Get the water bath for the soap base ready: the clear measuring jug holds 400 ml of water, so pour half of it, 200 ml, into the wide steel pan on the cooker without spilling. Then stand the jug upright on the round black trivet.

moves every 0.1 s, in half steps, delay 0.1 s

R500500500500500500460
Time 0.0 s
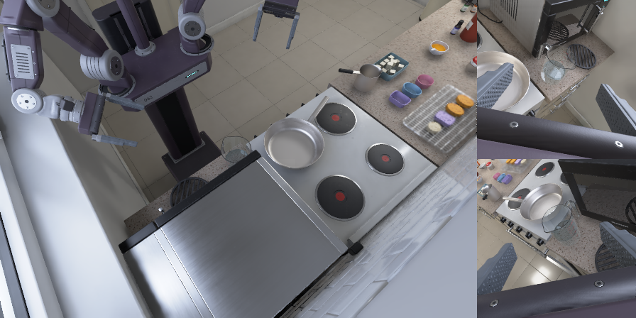C561 R423655371585553504490523403110e375582419 L528651450471554421404488527110e490589497

R506504499500500500460 L498498499
R513510499499502497460 L497498501
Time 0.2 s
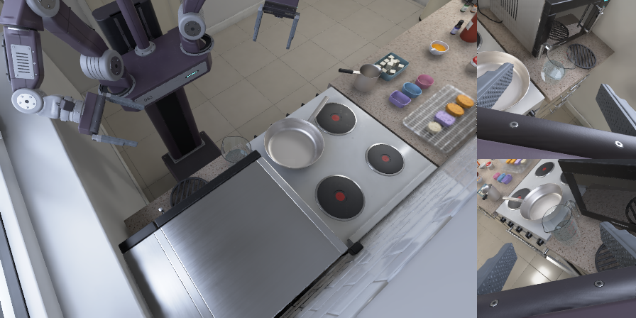C561 R423656371585553504490523403096e375582419 L528651450471554421404488527110e490589497

R528520498499502497460
R544530496499504497475
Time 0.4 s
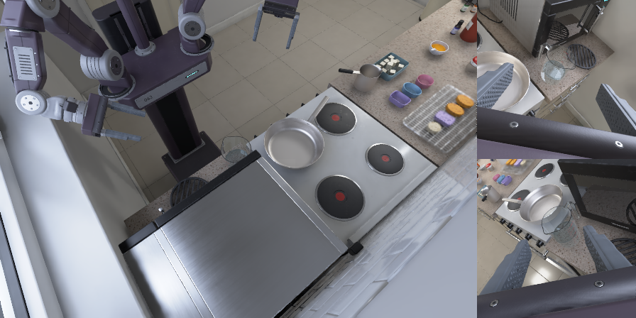C561 R425657371585552503489523403068e375582418 L528650450471554421404488527110e490589497

R558542496498504496500
R572554498497506498500
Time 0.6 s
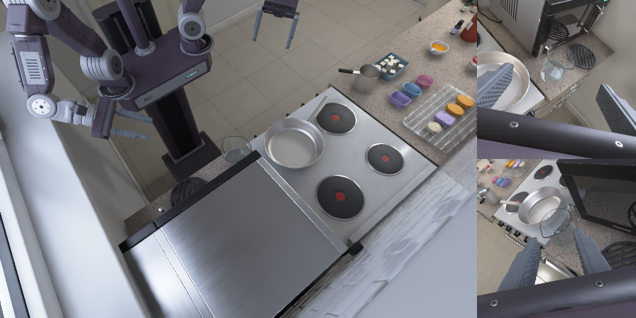C561 R431661371586551502488523403045e376582416 L528650450471554421404488527110e490589497

R578560500496506502500
R578564500498506506500
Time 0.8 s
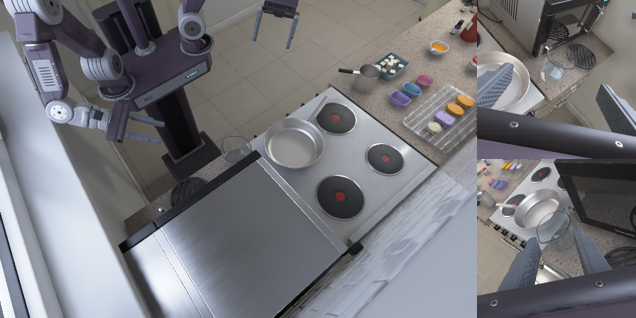C561 R439667370586551500487522403045e378584412 L528650450471554421404488527110e490589497

R577566502497504508500
R575568500495504511500
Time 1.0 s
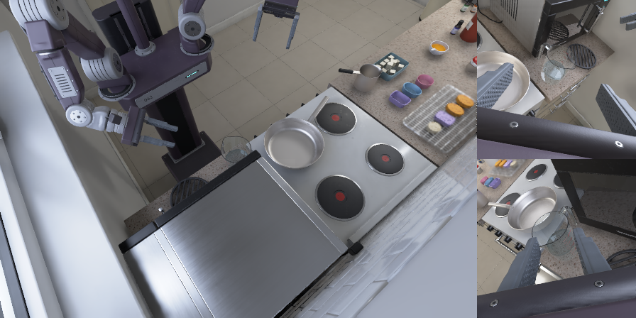C561 R450676370585553498485521403045e385586406 L528651450471554421404488527110e490589497

R574570502494504513500
R573572504493504514500
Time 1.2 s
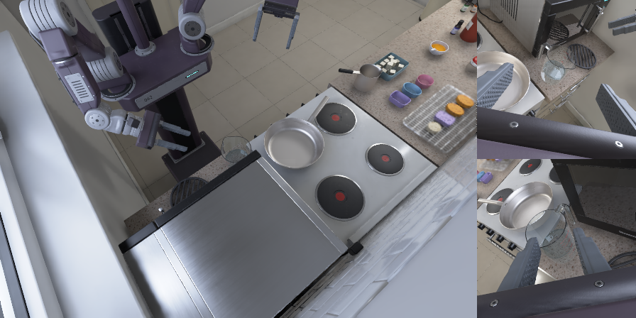C561 R458684371582557496483518403045e391589403 L528651450471554421404488527110e490589497

R571572503491506516500
R569570501491506516500
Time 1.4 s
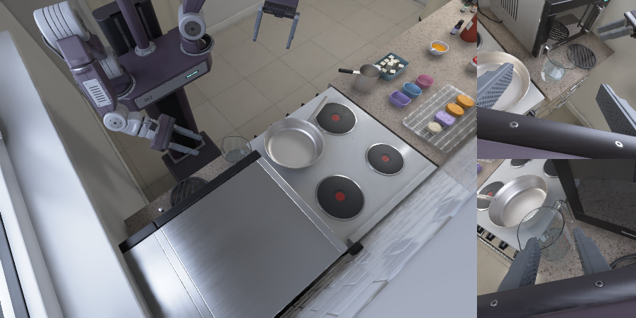C561 R466692371578562493480514403045e399593400 L528651450471554421404488527110e490589497

R563562500493504514500
R552552499492504512500
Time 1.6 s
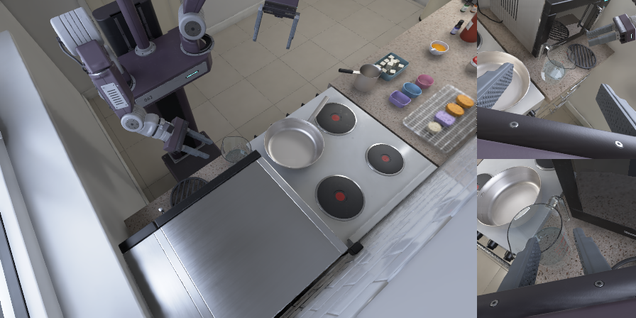C561 R473699371575566491479511403045e406596399 L528651450471554421404488527110e490589497

R538540497493504510500 L497498501
R526526498495504507500
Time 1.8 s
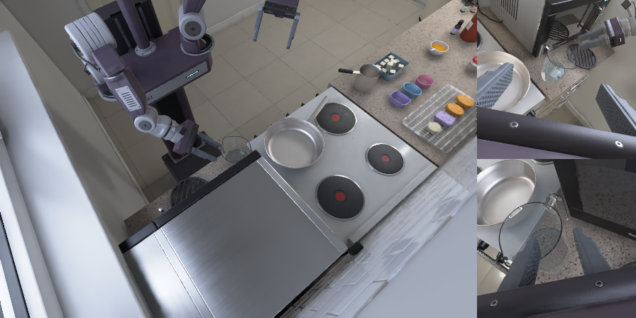C561 R477703371573568489477508403045e409598399 L528651450471554421404488527110e490589497

R513512499496504502500
R503502499
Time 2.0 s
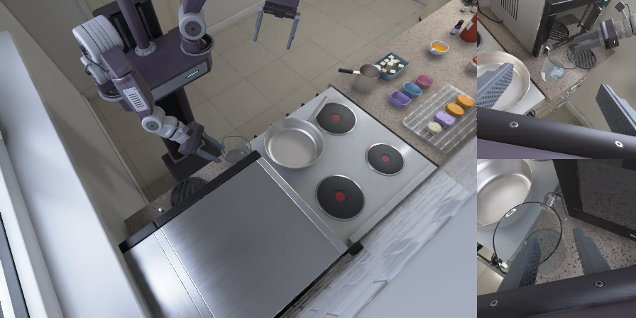C561 R480705371571569487476507403045e413600399 L529651450471554421404488527110e490589497

hold
R496498499500500500500
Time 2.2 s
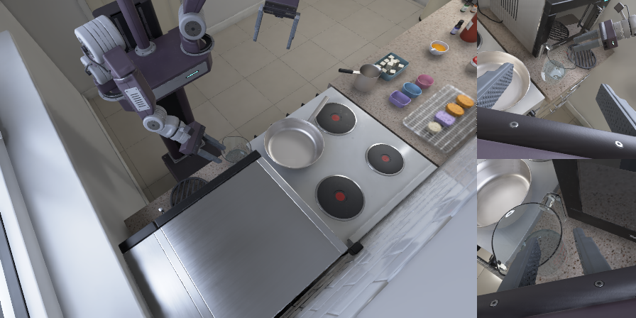C561 R480705371571569486475506403045e413601399 L528651450471554421404488527110e490589497

hold
R498498499
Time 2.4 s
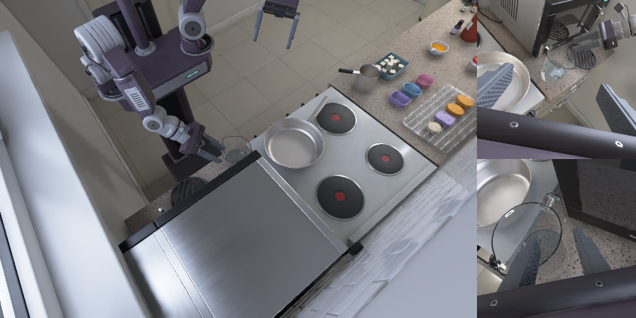C561 R480705371571569486475506403045e413600399 L528651450471554421404488527110e490589497

R503504499
R510514500
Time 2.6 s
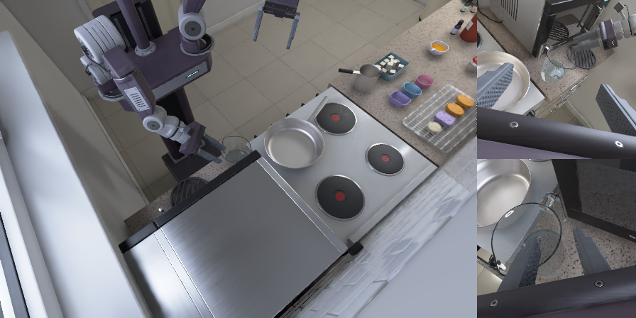C561 R480706370571569486475506403045e414601399 L528651450471554421404488527110e490589497

R521526497
R536538493
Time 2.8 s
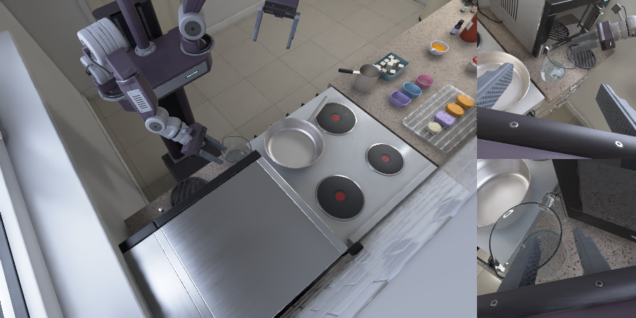C561 R483709370571569486476506403045e416604398 L528651450471554421404488527110e490589497

R546546490
R548548490
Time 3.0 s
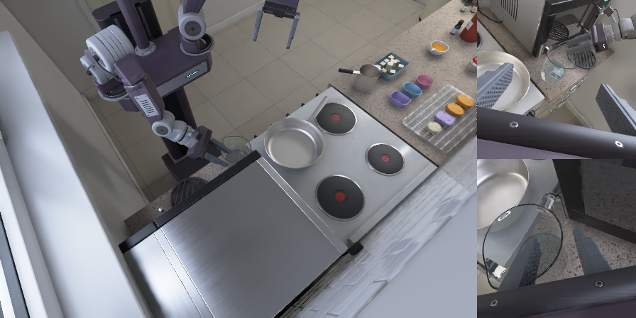C561 R488714369571569487476506403045e421609397 L528651450471554421404488527110e490589497

R540542491
R528528495
